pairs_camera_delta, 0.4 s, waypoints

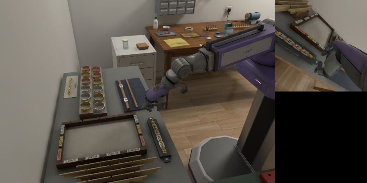R 74 90 930, 1 83 56, -98 12 -16, 8, tips 18 29 104, 18 67 105, 6 36 87, -8 31 78, -18 32 70. Base. Camera 652, -1 -83 -56

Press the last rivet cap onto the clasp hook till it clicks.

position x=-2 y=-52 z=-37 grip=+23 thumb thumb_x=-3 thumb_y=-16 thumb_z=+6 index index_x=-3 index_y=+16 index_z=+6 middle middle_x=+0 middle_y=+0 middle_z=+0 ring ring_x=+0 ring_y=-1 ring_z=-1 little little_x=+1 little_y=+0 little_z=+0 | base forward=+0 left=+0 turn_left=+0.0
